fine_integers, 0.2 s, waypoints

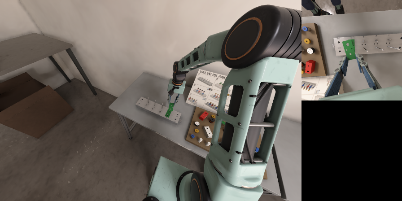R 477 208 125, 0 0 -100, -11 99 0, 31. Base. Head 24 50. Camera -10 166 694, 59 26 -77, 40 -92 0
47744,20751,12521,-1778,31355,-46,3086,0,0,0,4130,8742

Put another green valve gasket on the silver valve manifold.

48285,25247,12421,413,31323,1,2160,-14,-21,0,4139,8742
